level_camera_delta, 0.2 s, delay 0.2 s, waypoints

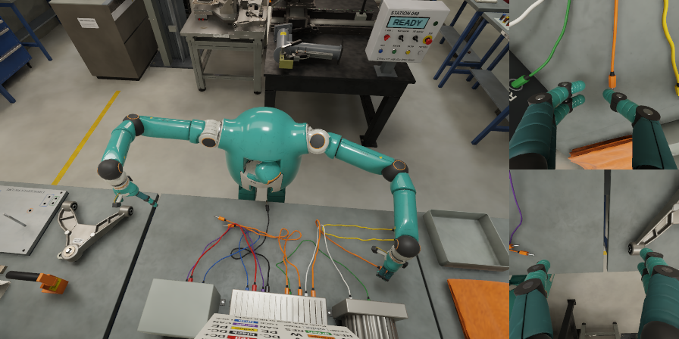R -487 896 495, 0 100 1, -100 -1 7, 126, tips 0 -75 146, 12 74 147, -12 74 147. L 525 1052 272, 7 100 -6, 59 1 81, 25, tips 0 22 146, 12 -21 146, -12 -21 146. Base. Camera 1972, 0 80 60, 100 0 0

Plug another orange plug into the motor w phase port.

R501500499500501500500t500500500i500500500m500500500 L537530518500483500501t500500500i500500500m500500500 B501500500
